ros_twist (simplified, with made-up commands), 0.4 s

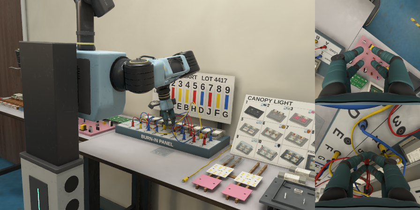R 560 -48 93, 21 -14 -97, 67 74 4, 0, tips 19 -4 130, 19 5 132, -19 7 131, -19 -9 131. L 357 350 234, -17 -12 -98, -58 82 0, 16, tips 19 16 131, 19 -16 131, -19 -16 131, -19 16 131. Base. Camera -656 -821 504, 80 56 -22, 58 -81 3

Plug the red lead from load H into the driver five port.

right_twist: {linear: {x: -0.001, y: 0.000, z: -0.019}, angular: {x: 0.00, y: 0.00, z: 0.00}}
right_gripper: {position: 0.001}
right_thumb: {thumb_x: 0.000, thumb_y: 0.000, thumb_z: 0.000}
right_index: {index_x: 0.000, index_y: 0.000, index_z: 0.000}
right_middle: {middle_x: 0.000, middle_y: 0.000, middle_z: 0.000}
right_ring: {ring_x: 0.000, ring_y: 0.000, ring_z: 0.000}
left_twist: {linear: {x: 0.000, y: 0.000, z: 0.000}, angular: {x: 0.00, y: 0.00, z: 0.00}}
left_gripper: {position: 0.016}
left_thumb: {thumb_x: 0.000, thumb_y: 0.000, thumb_z: 0.000}
left_index: {index_x: 0.000, index_y: 0.000, index_z: 0.000}
left_middle: {middle_x: 0.000, middle_y: 0.000, middle_z: 0.000}
left_ring: {ring_x: 0.000, ring_y: 0.000, ring_z: 0.000}
cmd_vel: {linear: {x: 0.000, y: 0.000}, angular: {z: 0.000}}
